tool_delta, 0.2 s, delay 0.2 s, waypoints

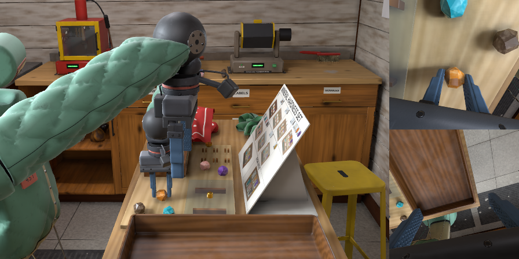R -26 313 734, 0 100 0, -10 0 -100, 110. L -101 593 1135, 0 100 0, -100 0 -2, 32. Camera 628, 0 34 94, 100 1 0

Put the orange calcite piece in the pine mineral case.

R501500500500500500500 L500499492500500499490
